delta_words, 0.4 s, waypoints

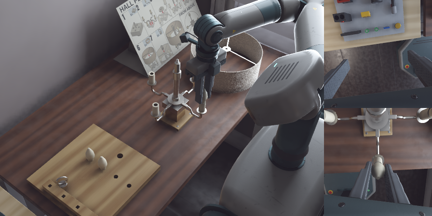R 137 954 986, 1 100 0, 75 0 66, 28. L -322 769 315, 0 100 0, 61 0 79, 128. Base. Camera 1127, 0 71 70, 100 0 0

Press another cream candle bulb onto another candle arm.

R down 10 near 1 tipaway 0 close 10 L near 1 B500500500
